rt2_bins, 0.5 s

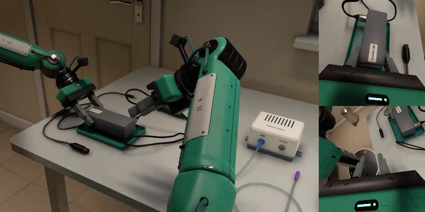R 480 213 198, -67 38 -64, 68 66 -32, 30. L 382 473 43, 58 -51 -64, -66 -76 1, 55. Camera 398 -405 537, 17 87 -46, 98 -18 3

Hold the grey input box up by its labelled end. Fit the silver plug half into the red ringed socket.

0 128 128 128 128 128 128 186 128 128 118 128 128 128 152
